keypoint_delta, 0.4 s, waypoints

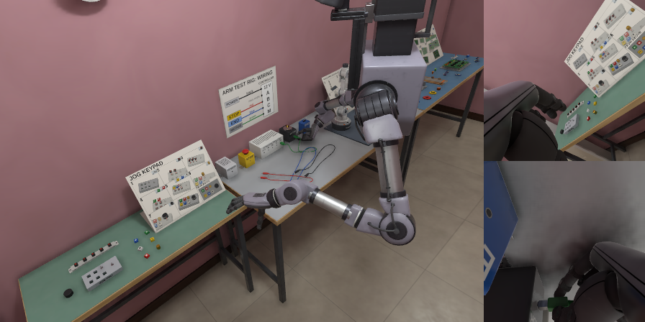R 226 1025 1655, -100 5 -5, 6 92 -38, 0, tips 14 36 124, 21 58 125, 5 45 62, -12 43 56, -28 40 51. L -85 804 782, -49 86 -14, 78 36 -50, 96, tips 15 12 123, 26 -105 124, 5 -106 125, -16 -106 122, -40 -102 103. Base. Camera 1067, -7 58 81, 99 12 0

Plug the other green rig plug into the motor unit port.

R500499497500496503500505500t505515495i499487494m500500501r500500500l500500500 L499500501 B500500500
